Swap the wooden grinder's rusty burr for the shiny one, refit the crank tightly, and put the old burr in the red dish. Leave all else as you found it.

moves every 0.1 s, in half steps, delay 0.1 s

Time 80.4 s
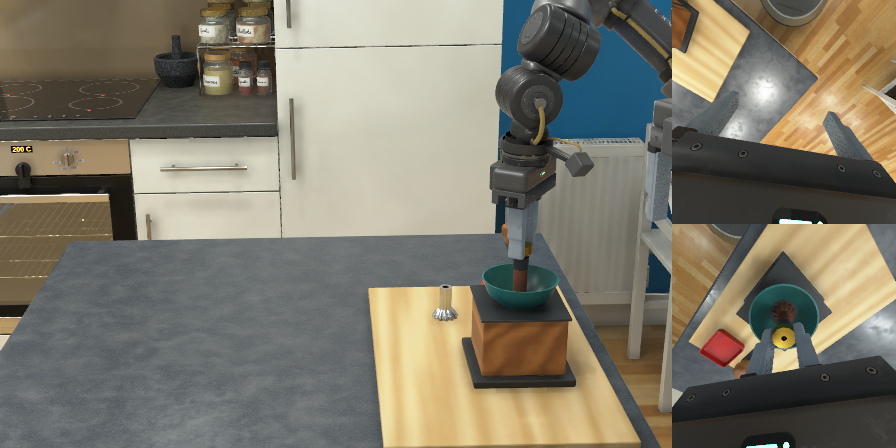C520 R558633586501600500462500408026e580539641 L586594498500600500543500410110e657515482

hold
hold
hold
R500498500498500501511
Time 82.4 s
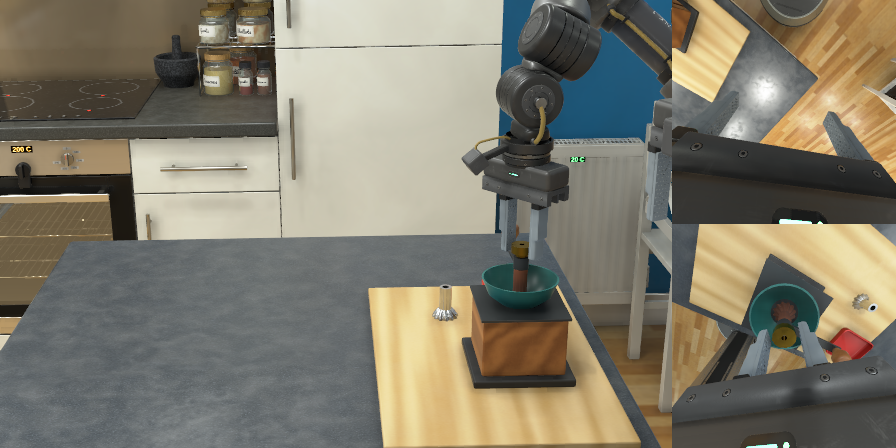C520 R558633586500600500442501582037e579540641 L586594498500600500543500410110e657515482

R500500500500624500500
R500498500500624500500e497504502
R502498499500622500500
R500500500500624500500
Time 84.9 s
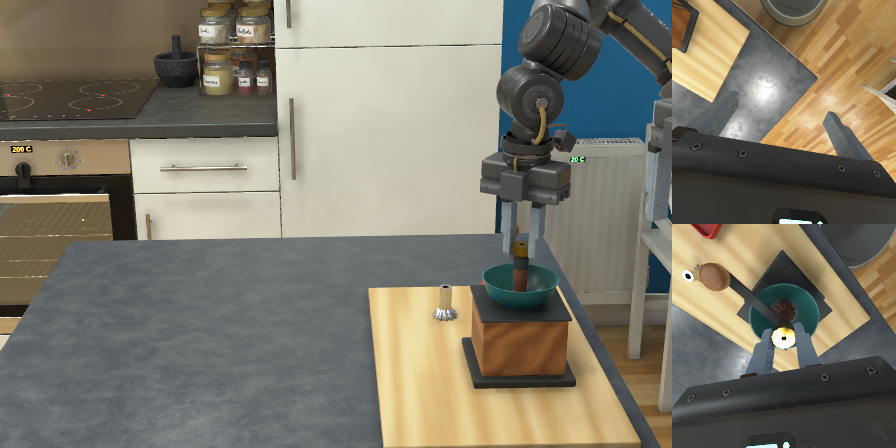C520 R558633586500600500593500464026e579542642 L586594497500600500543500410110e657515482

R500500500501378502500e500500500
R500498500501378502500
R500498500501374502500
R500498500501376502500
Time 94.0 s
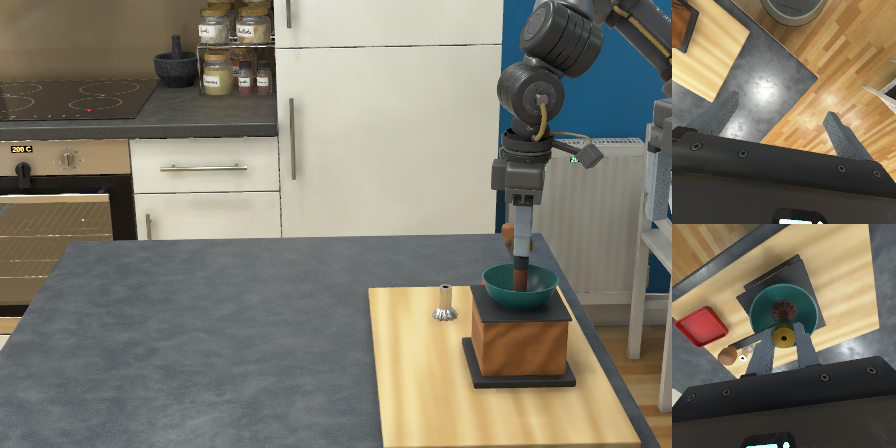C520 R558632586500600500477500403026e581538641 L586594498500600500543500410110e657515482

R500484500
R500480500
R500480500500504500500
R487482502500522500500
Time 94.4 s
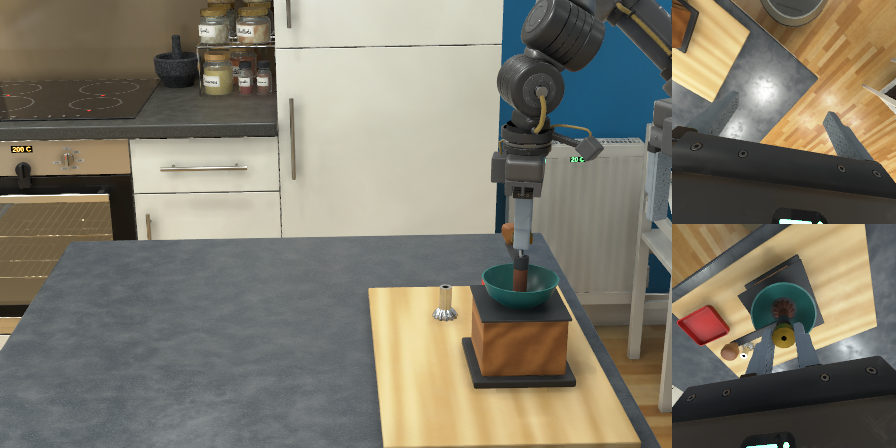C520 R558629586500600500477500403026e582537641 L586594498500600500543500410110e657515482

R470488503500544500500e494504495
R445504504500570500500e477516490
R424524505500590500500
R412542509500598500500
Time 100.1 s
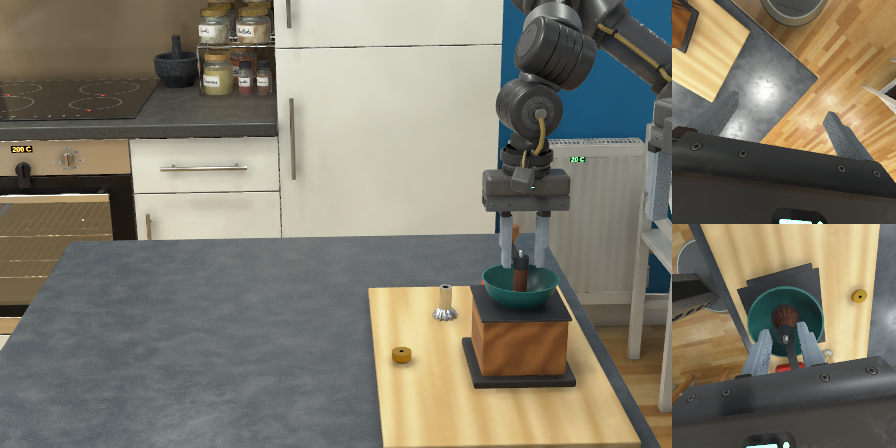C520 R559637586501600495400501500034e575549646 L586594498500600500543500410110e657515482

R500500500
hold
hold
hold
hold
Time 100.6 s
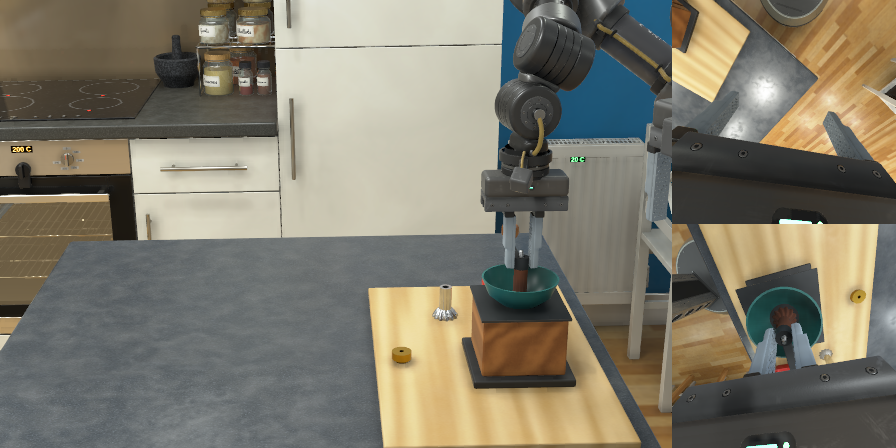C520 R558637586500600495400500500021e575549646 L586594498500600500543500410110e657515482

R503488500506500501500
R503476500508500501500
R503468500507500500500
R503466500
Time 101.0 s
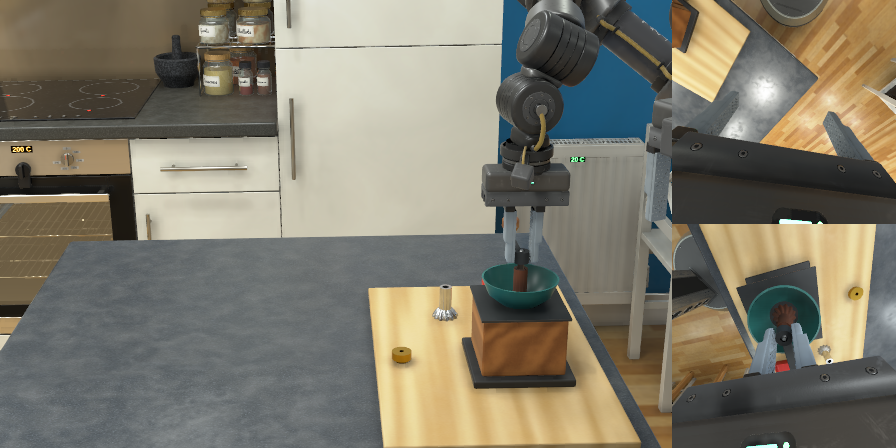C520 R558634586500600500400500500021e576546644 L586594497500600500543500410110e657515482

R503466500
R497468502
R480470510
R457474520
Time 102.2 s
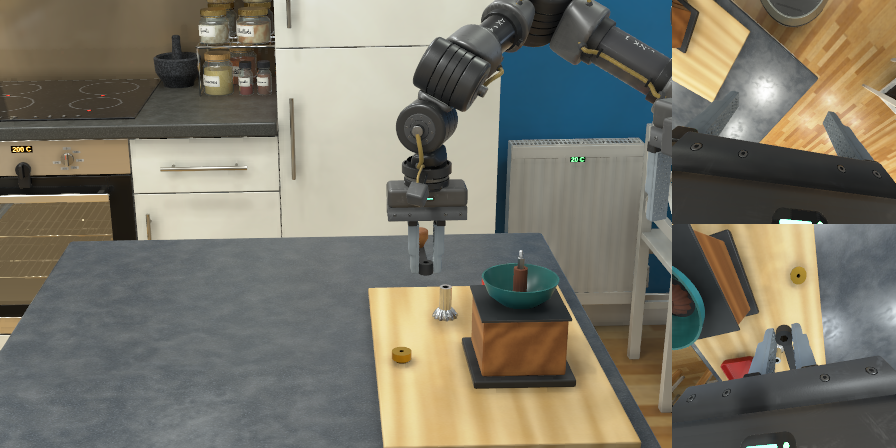C520 R525648604501600500400501500021e569556644 L586594498500600500543500410110e657515482

R460606520e466564491
R477592512e473554491
R489566506e482538493
R498544501e489528498
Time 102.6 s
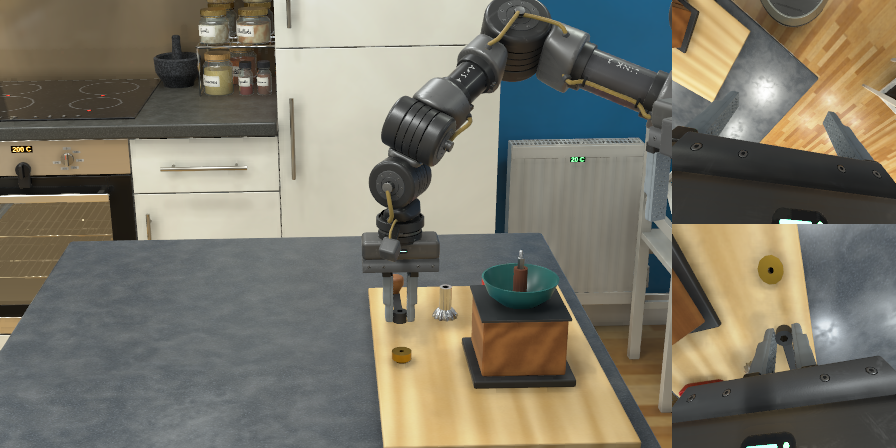C520 R517671608501600500400501500021e561570641 L586594498500600500543500410110e657515482

R500526497
R502518499
R500510500
hold
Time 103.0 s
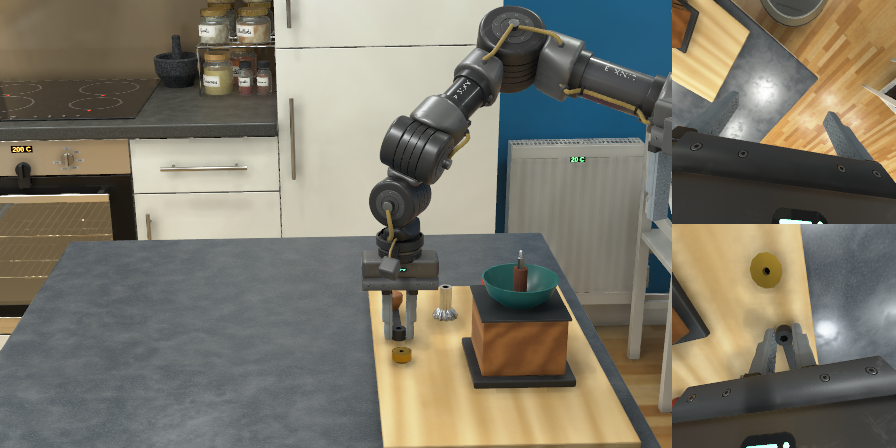C520 R517675608500600500400500500021e560573641 L586594498500600500543500410110e657515482

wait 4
R502502499
hold
hold
R500500500
hold
hold
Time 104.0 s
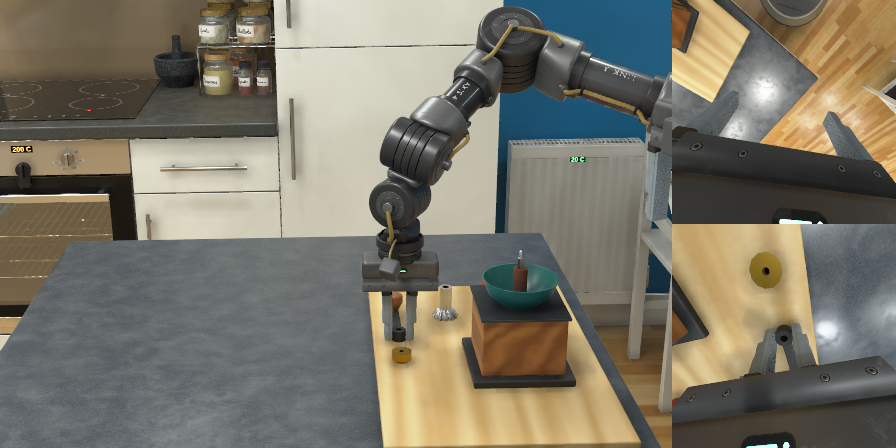C520 R517675608500600500400500500021e560573641 L586594498500600500543500410110e657515482

hold
R500500500500500500516
hold
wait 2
R502492499
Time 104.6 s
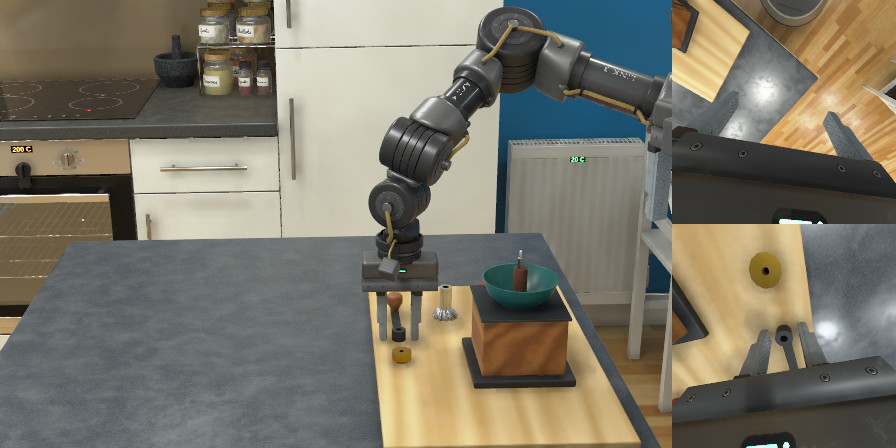C520 R517675608500600500400500500037e560573641 L586594498500600500543500410110e657515482

R502474499
R503448498500500500508
R511418494
R523396488
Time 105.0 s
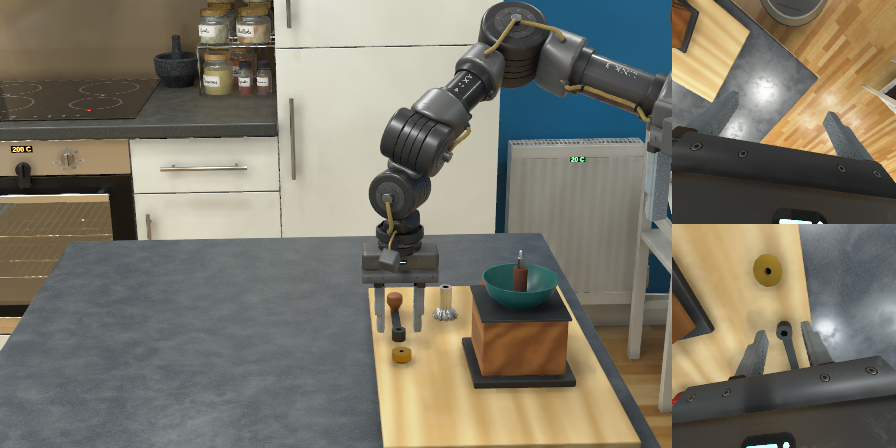C520 R518670608500600500400500500045e561570642 L586594498500600500543500410110e657515482

R537388479e534440512
R554392472e536444511
R566398465e538444511
R577406459e538446507
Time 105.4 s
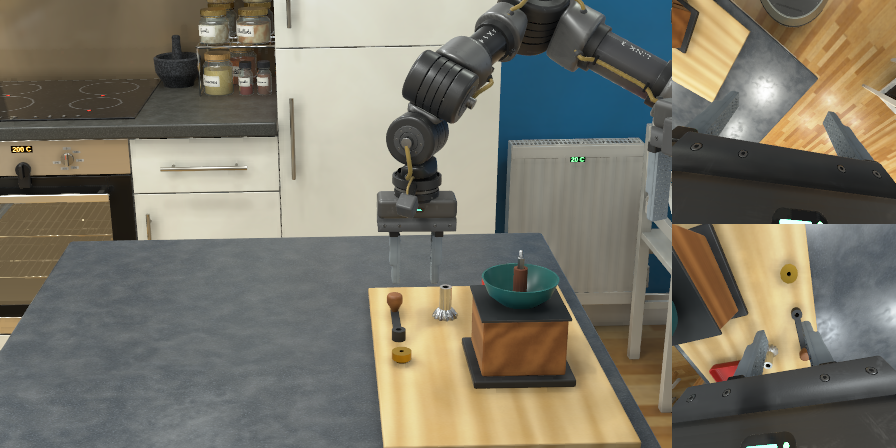C520 R525648604500600499400500500045e568558644 L586594498500600500543500410110e657515482

R585416456
R591424454
R595434450
R591454451
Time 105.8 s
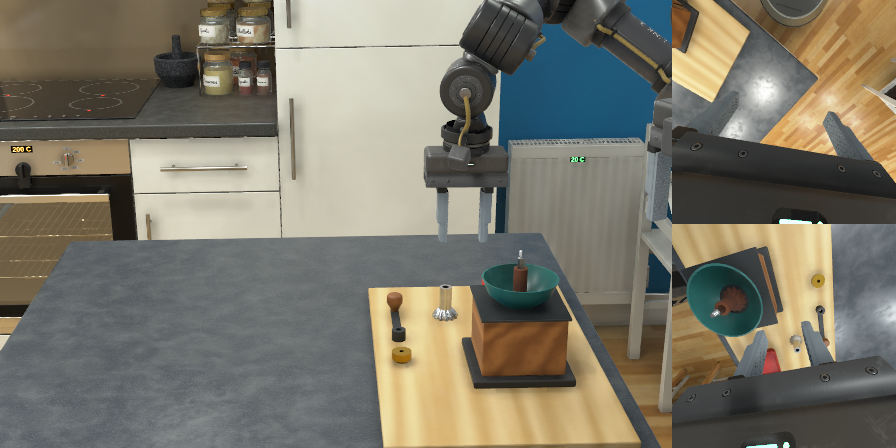C520 R542630595500600500400500500045e576547646 L586594498500600500543500410110e657515482

R575488461
R555514471
R528524484
R510520493
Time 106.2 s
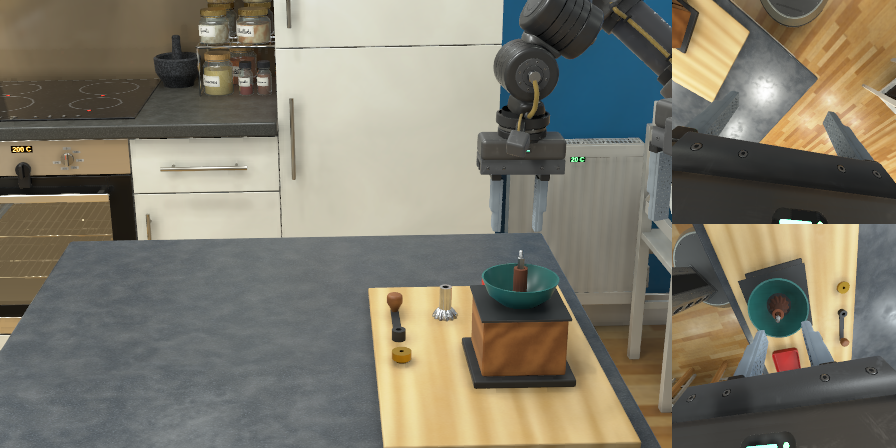C520 R558626586500600500400500500045e579542643 L586594497500600500543500410110e657515482

R503510498
hold
hold
hold
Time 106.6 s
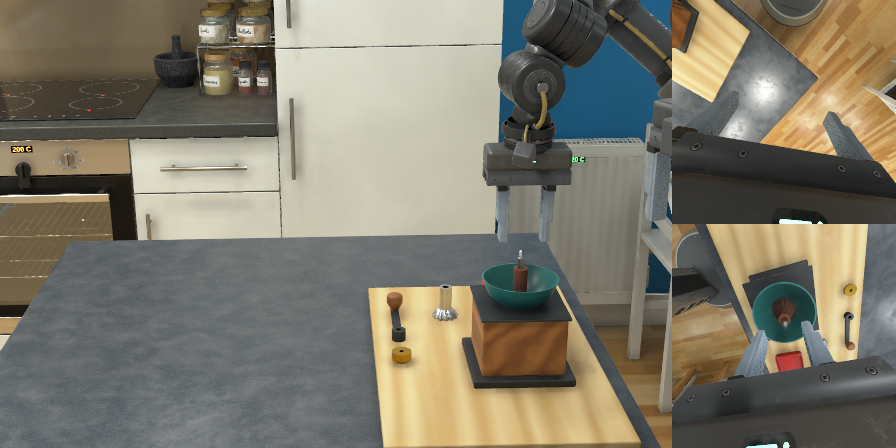C520 R559628586500600500400500500045e579542643 L586594498500600500543500410110e657515482

R500516500500500500489e488514501
R500534500
R498546501
R500548500
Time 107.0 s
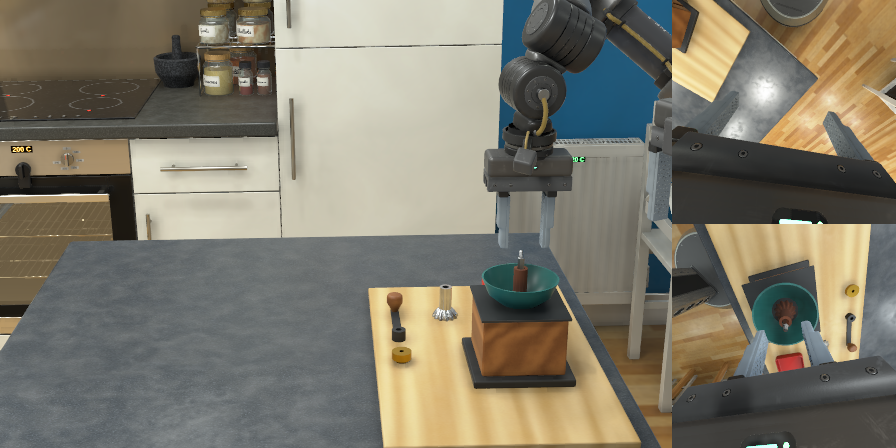C520 R559631586500600500400500500043e577545644 L586594498500600500543500410110e657515482

R500546500
R502544499
R502534499
R500522500
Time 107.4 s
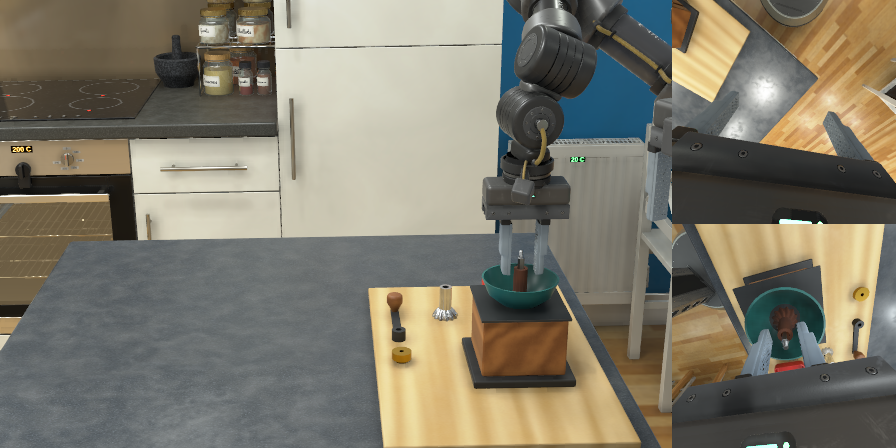C520 R559642586500600500400500500034e572550642 L586594498500600500543500410110e657515482

hold
hold
hold
R502500499500500500466
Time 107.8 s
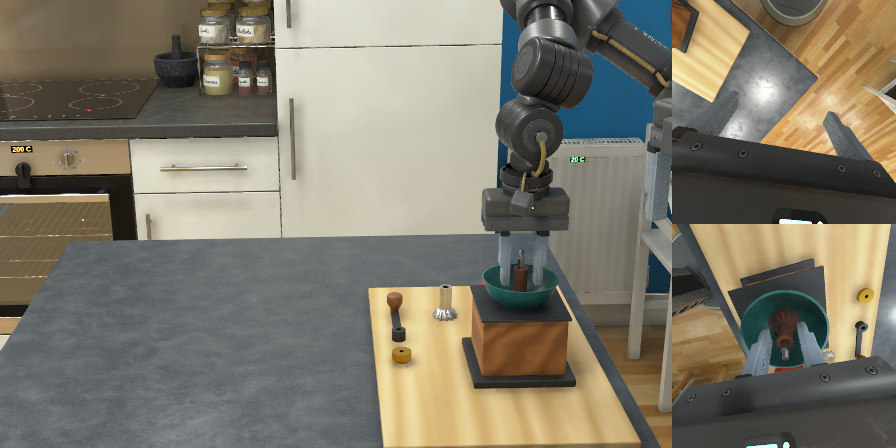C520 R558644586500600500400500500034e572550642 L586594498500600500543500410110e657515482

R500500500
hold
hold
hold
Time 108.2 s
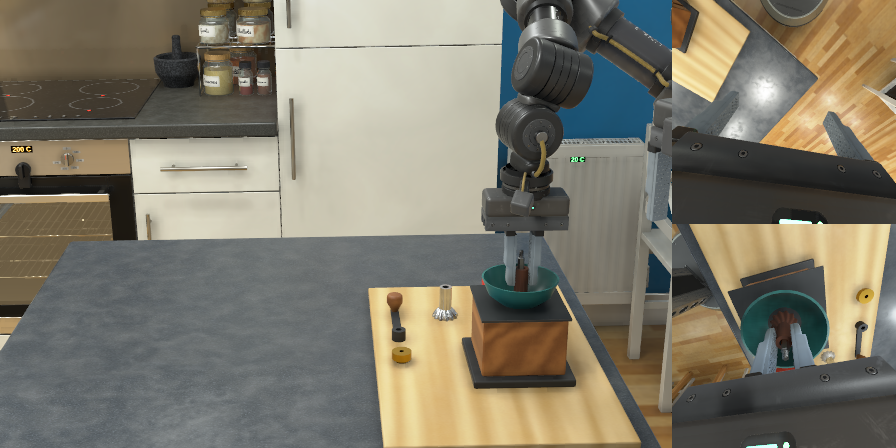C520 R558644586500600500400500500018e572550642 L586594498500600500543500410110e657515482

hold
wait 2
R502476499
R502452499
R503430500e528472511
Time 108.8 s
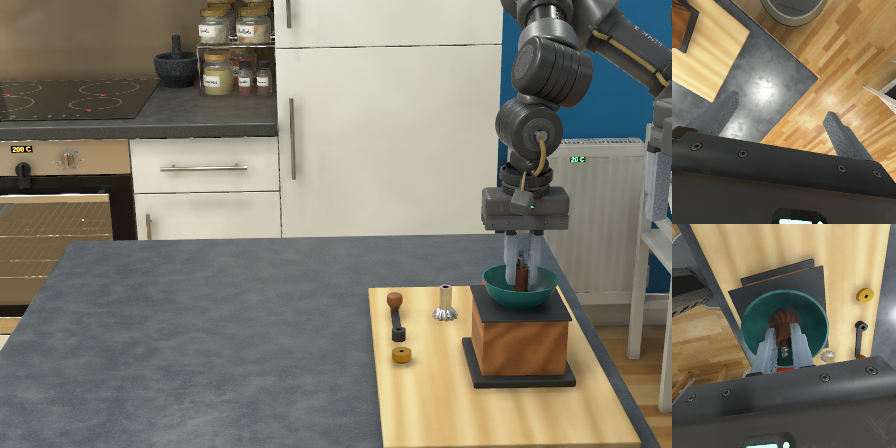C520 R558642586500600500400500500018e572550642 L586594498500600500543500410110e657515482

R501422502
R501418502
R502420506
R508440537e545474529
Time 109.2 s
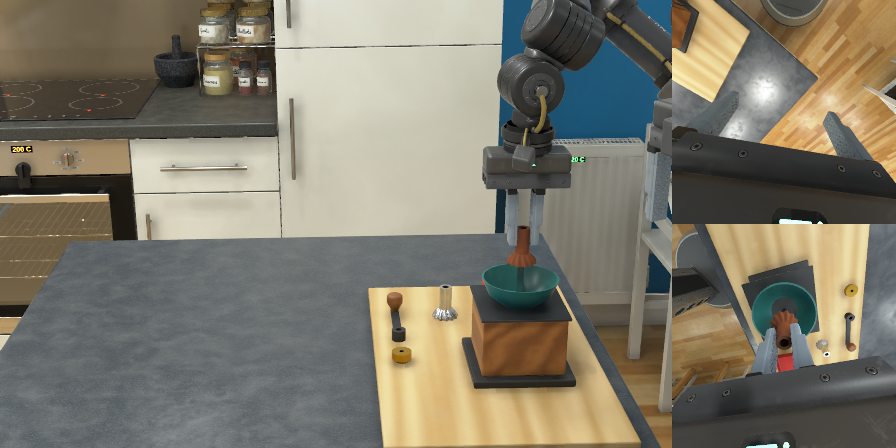C520 R558625586500600500400500500018e581541644 L586594498500600500543500410110e657515482

R510466573e561480554
R513506603e565498573
R514540615e558518579
R515560616e550532580
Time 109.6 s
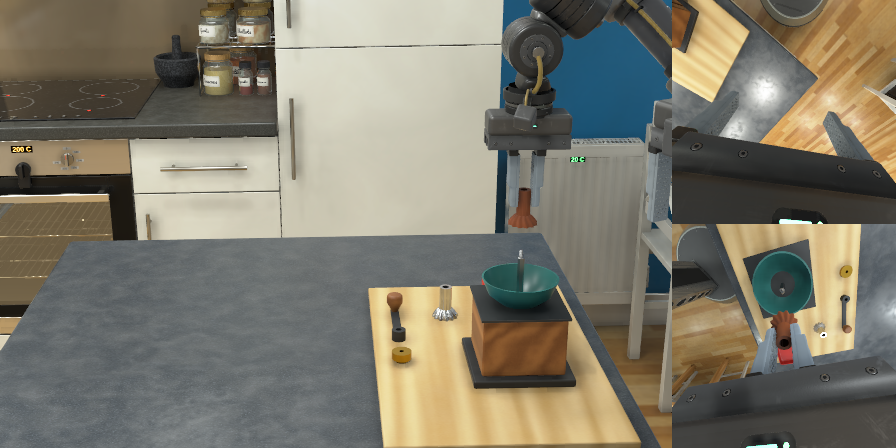C520 R560619599500600499400500500018e591539654 L586594497500600500543500410110e657515482

R514566615e551534574
R515568609e547542569
R516574608e543550567
R513584600e535546553
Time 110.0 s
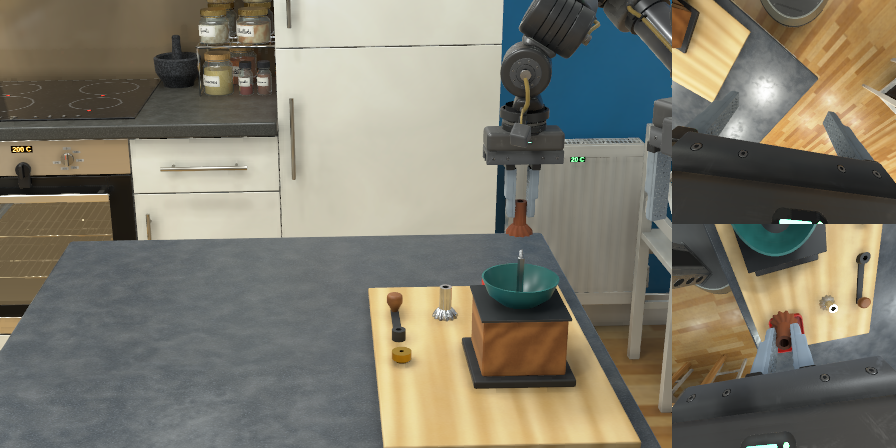C520 R564635625501600499400501500018e603550674 L586594497500600500543500410110e657515481

R512592589e525546544
R508586564
R504574542
R501552522
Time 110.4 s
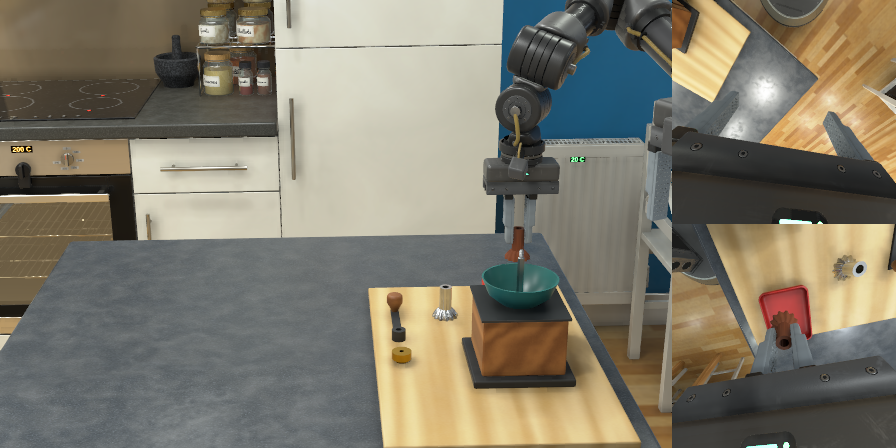C520 R566651640501600499400501500018e607558681 L586594498500600500543500410110e657515481

R502532509
R501514502
hold
hold
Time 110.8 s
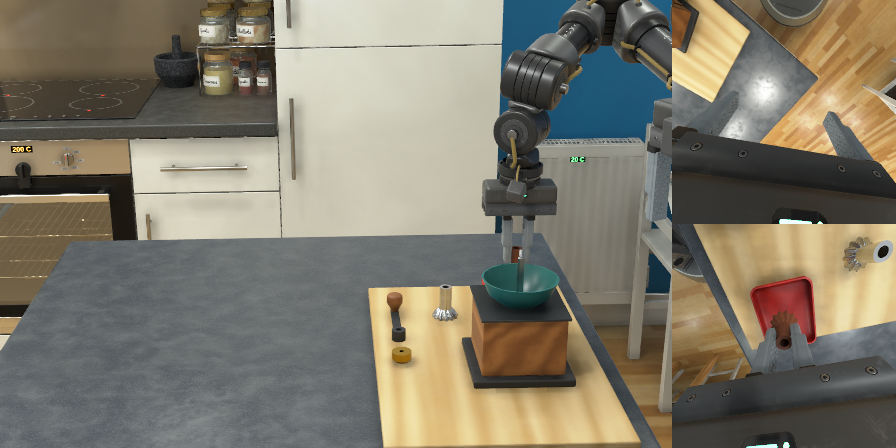C520 R567659643500600500400500500018e606564683 L586594498500600500543500410110e657515482

hold
R500514500
R500530500
R500536500
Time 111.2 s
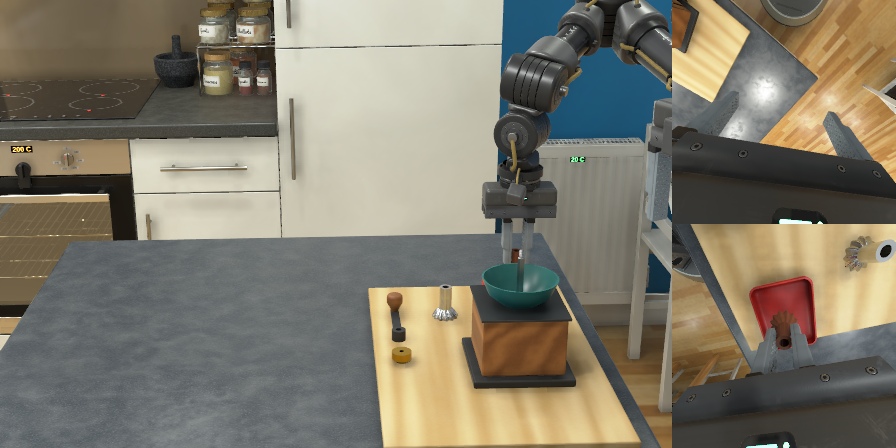C520 R567661643500600500400500500018e605564683 L586594498500600500543500410110e657515482

R500530500
R500524500
R502516499
R502508499
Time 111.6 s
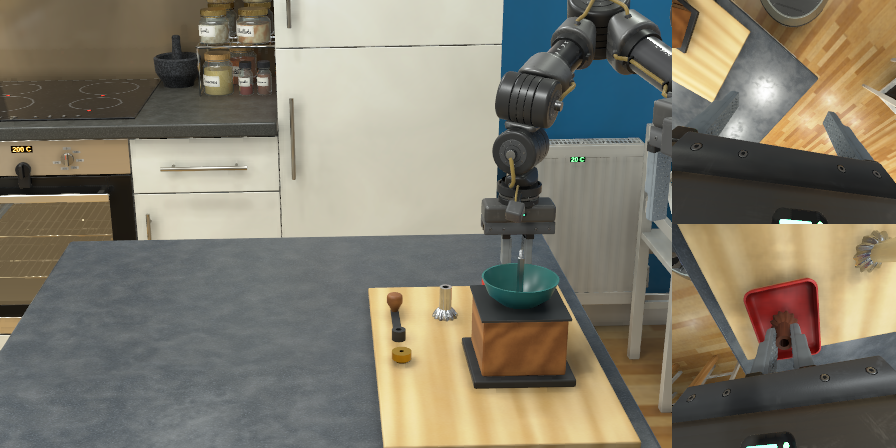C520 R566667644500600500400500500018e602570684 L586594498500600500543500410110e657515482

hold
R500500500
hold
hold
R500500500501500502516
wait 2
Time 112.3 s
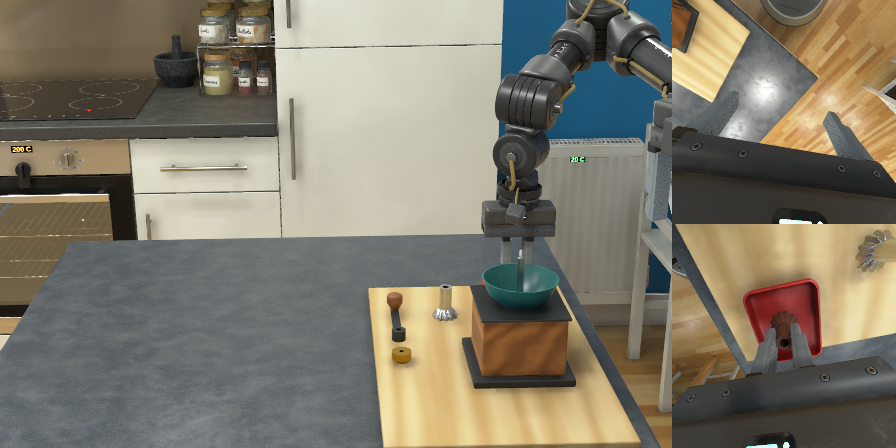C520 R567668643500600500400500500018e602570684 L586594498500600500543500410110e657515482

hold
hold
hold
R500488500
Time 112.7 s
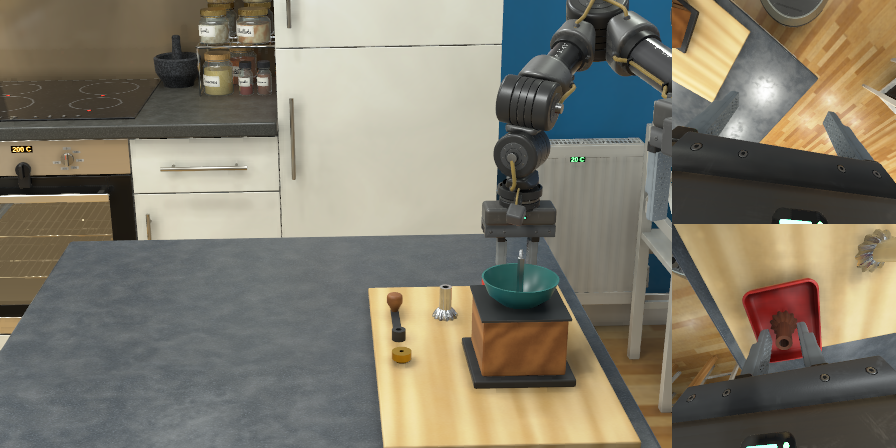C520 R567668644500600500400500500034e602570684 L586594498500600500543500410110e657515482

R500468500
R483450490500500500516
R452442473e472474473
R421450459e444468452
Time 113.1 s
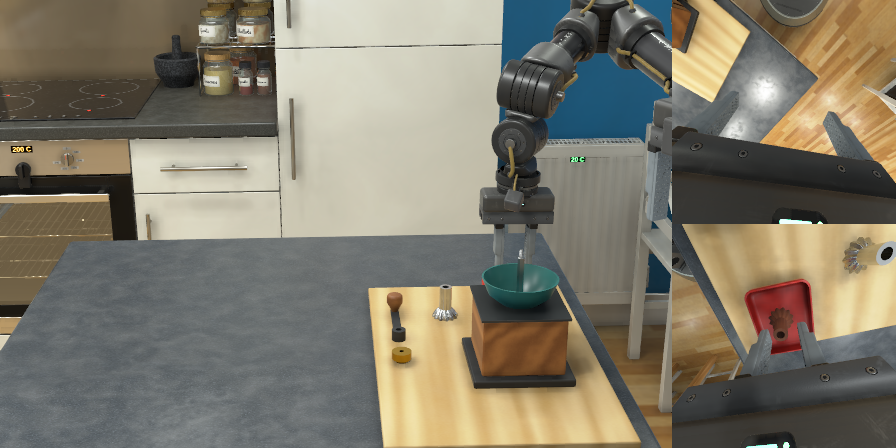C520 R564660642500600500400500500042e603567683 L586594498500600500543500410110e657515482

R404470450
R402488446
R415500451
R437508463
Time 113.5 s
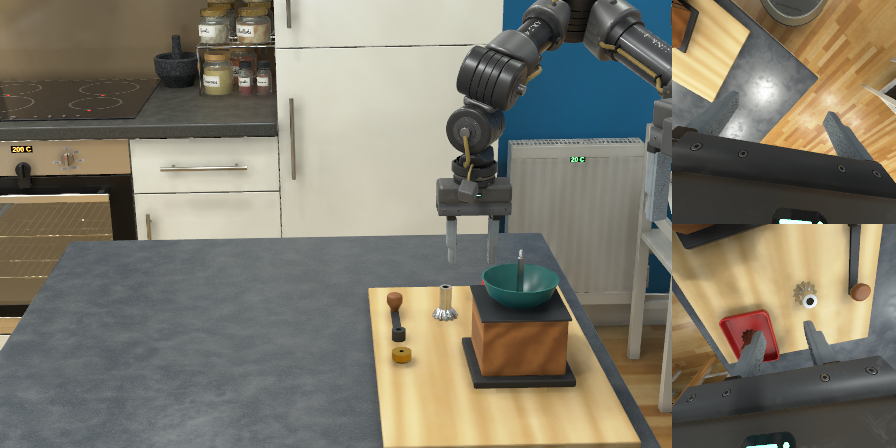C520 R545655632501600500400501500050e589560671 L586594497500600500543500410110e657515482

R462512479
R481512492
R492506499
hold
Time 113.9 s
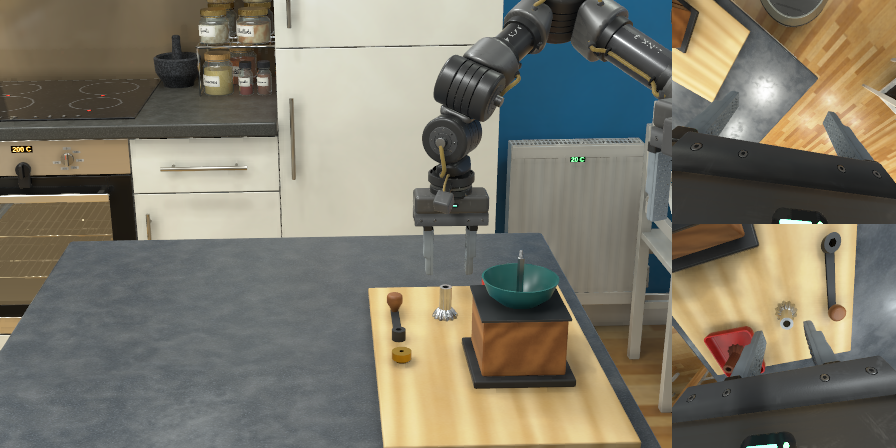C520 R538657628500600500400500500050e581558662 L586594498500600500543500410110e657515482

hold
hold
R499516498500500500486
R497534500
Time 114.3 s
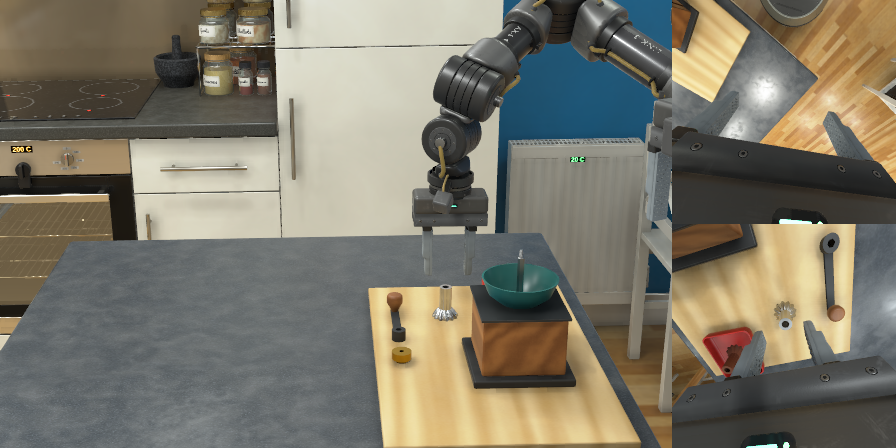C520 R537658628500600500400500500050e580559662 L586594498500600500543500410110e657515482

R496544501
R497544502
R500534500
R502522499
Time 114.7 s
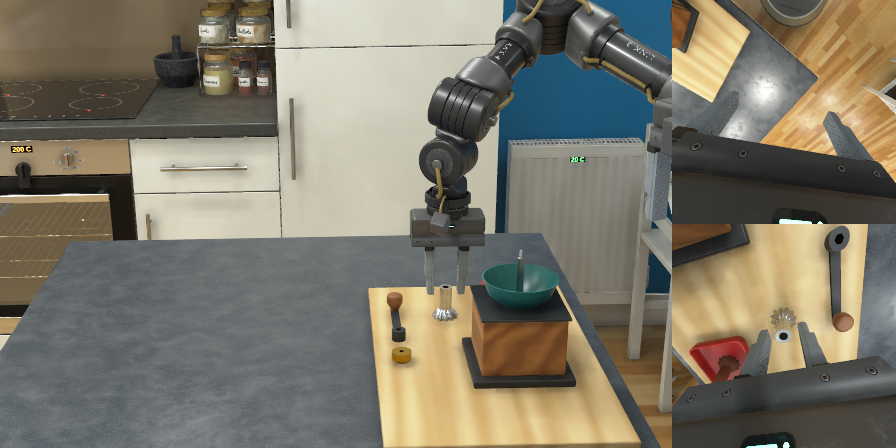C520 R537666629500600500400500500036e578562661 L586594498500600500543500410110e657515482

R502510499
hold
R500500500
R500500500500500500464
hold
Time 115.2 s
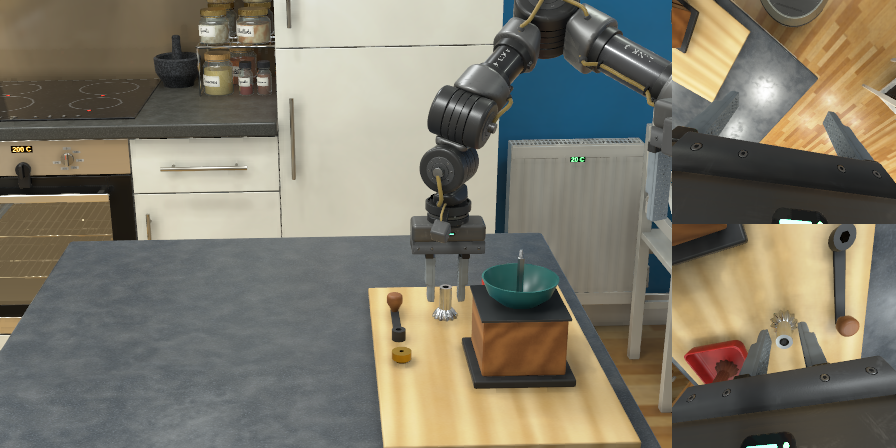C520 R537668628500600500400500500036e577564661 L586594498500600500543500410110e657515482

hold
hold
hold
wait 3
R502480499
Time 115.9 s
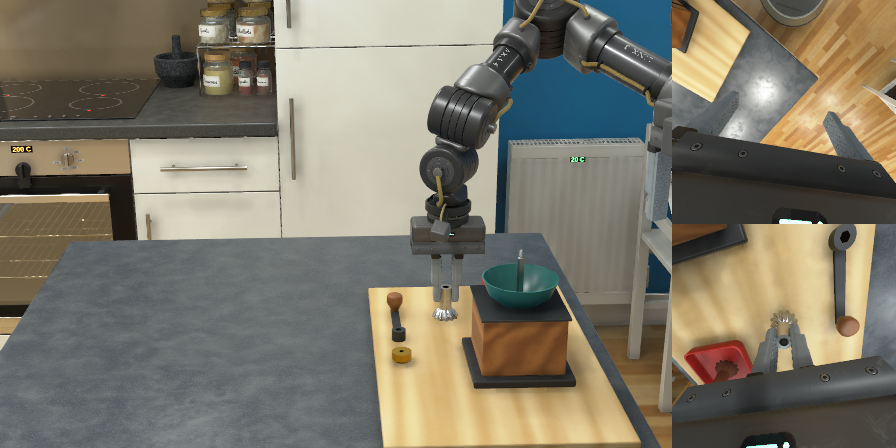C520 R537668628500600500400500500017e577564661 L586594498500600500543500410110e657515482

R503456498
R506426488
R512404476
R521394462500498500500
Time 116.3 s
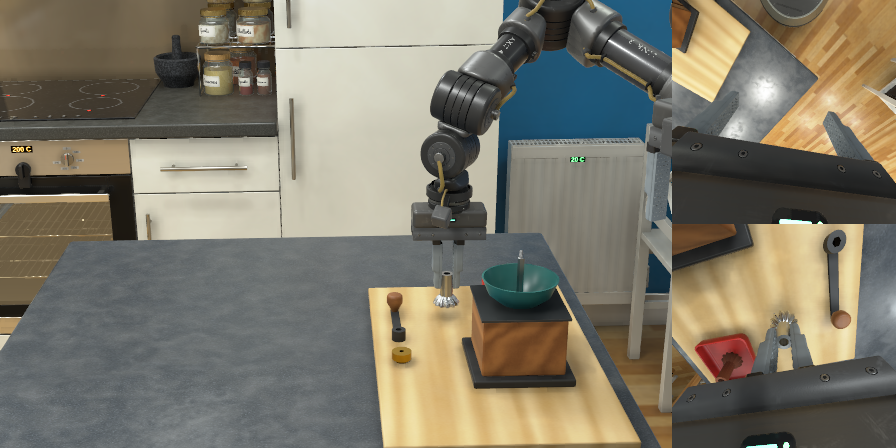C520 R537658627500600500400500500017e581556661 L586594498500600500543500410110e657515482

R527392447e530440480
R535402433
R542412423
R545420413
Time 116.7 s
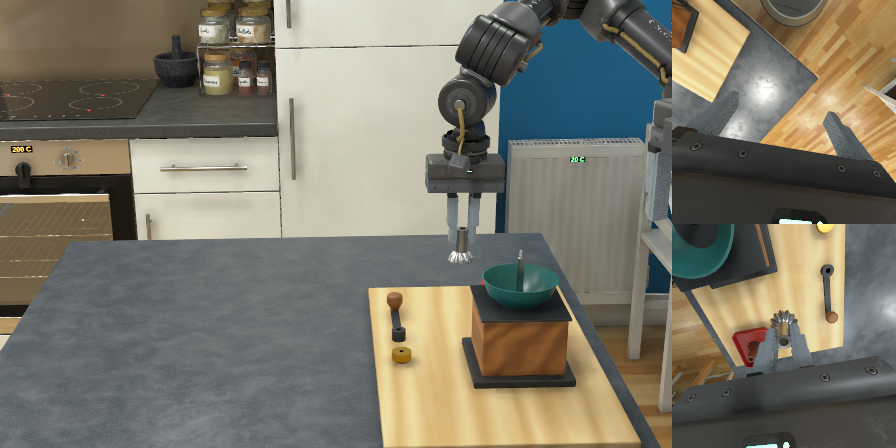C520 R543639617499600500400499499017e586547657 L586594498500600500543500410110e657515482

R547428409
R549436405e505464456
R549446405e494476459
R541476421e479496468
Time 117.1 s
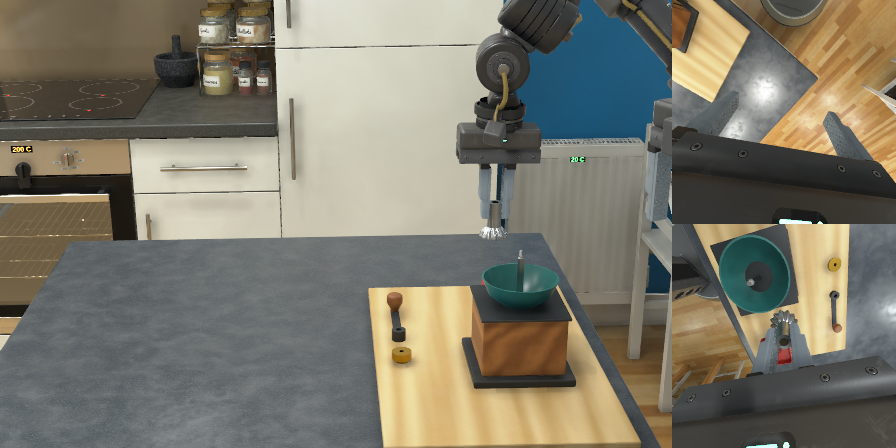C520 R552623599499600501400499499017e589536648 L586594497500600500543500410110e657515482

R530506440e471508475
R516522468
R504522489
R502512499
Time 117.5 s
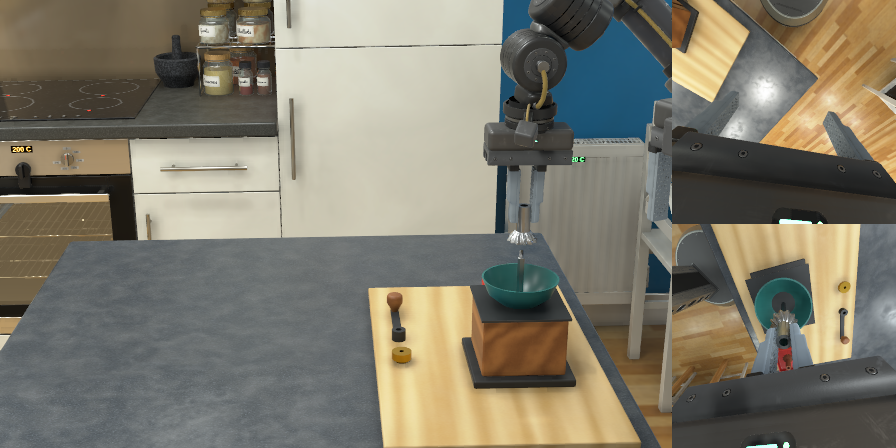C520 R558622586500600501400500499017e585536642 L586594497500600500543500410110e657515482

R502504499
hold
hold
hold
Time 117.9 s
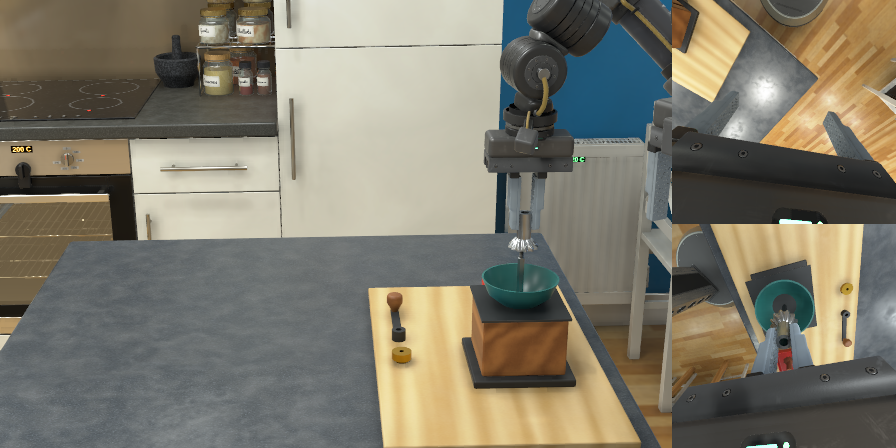C520 R559623586500600500400500499017e584536642 L586594498500600500543500410110e657515482

hold
hold
R500500503
hold
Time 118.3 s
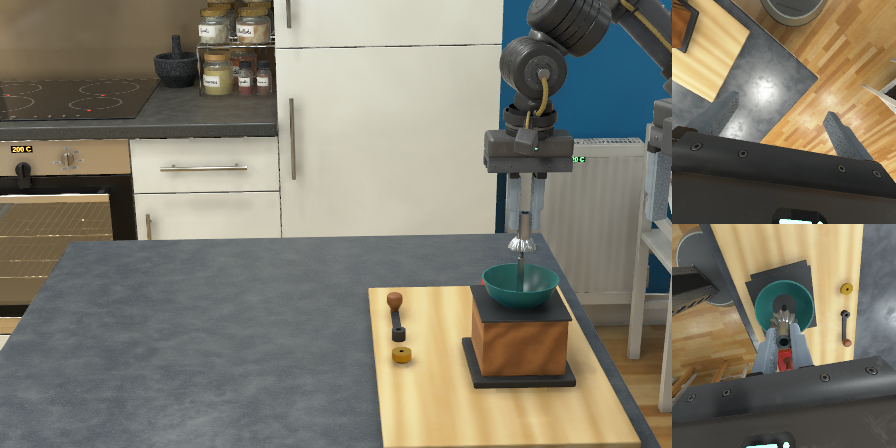C520 R559624586500600500400500499017e584536642 L586594498500600500543500410110e657515482

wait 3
R500500500
R499504498
R499508498
R500510500
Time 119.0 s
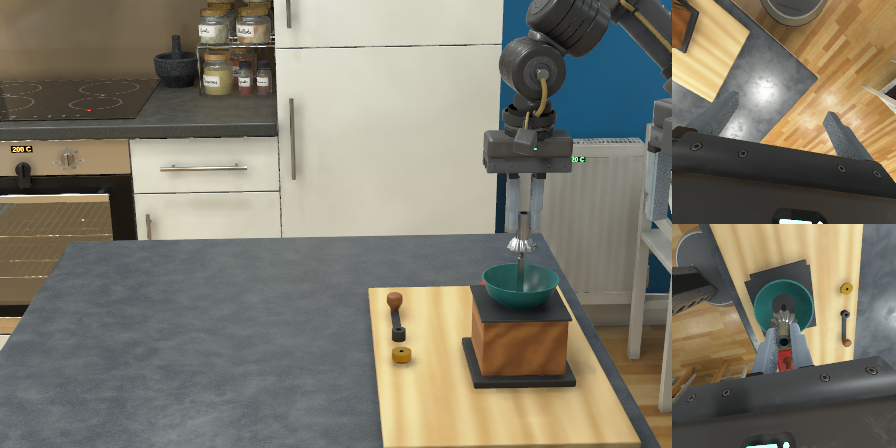C520 R558624586500600500400500499017e584537642 L586594498500600500543500410110e657515482

R501510502
R500512500
R502512499
R502510499
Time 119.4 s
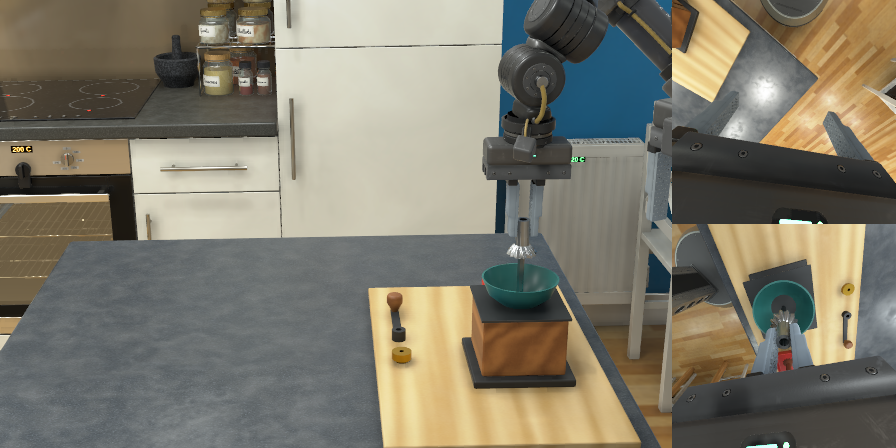C520 R558627586500600500400500499017e582538642 L586594498500600500543500410110e657515482

R500510500
R500508500
hold
hold
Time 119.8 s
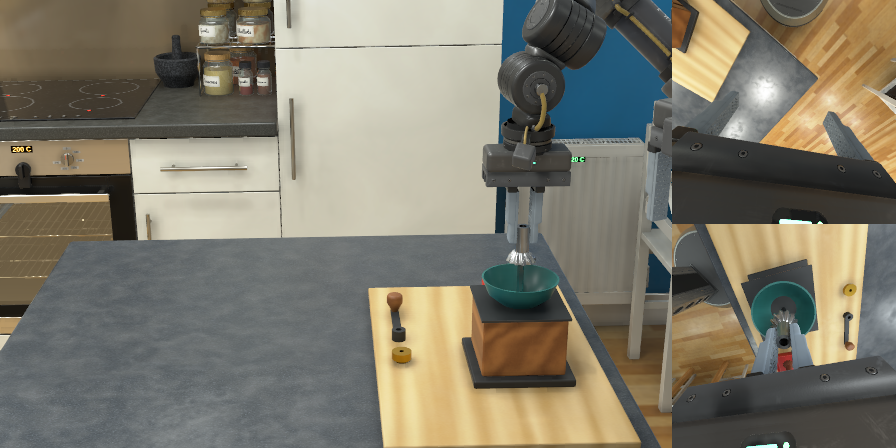C520 R558629586500600500400500499017e581539642 L586594498500600500543500410110e657515482

hold
hold
R502516499
R500534500
R500548500
